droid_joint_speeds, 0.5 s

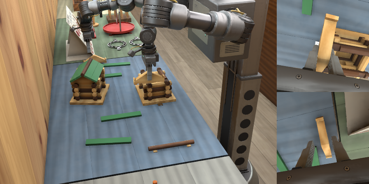R joints 94 22 -144 25 -65 48 -77, 669 -485 101, 0 0 -100, 0 -100 0, 40. L joints 109 14 -108 123 -69 8 16, 415 101 159, 1 0 -100, -3 -100 0, 21. Torso joints 740. Base. Camera 699 1430 838, -15 -86 -49, -98 19 -4

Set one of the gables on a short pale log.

[0.00, 0.00, 0.00, 0.00, 0.00, 0.00, 0.00, 0.64, 0.03, -0.18, 0.12, 0.17, 0.01, 0.01, 0.41, 1.00, 0.000, 0.000, 0.000, 0.000]
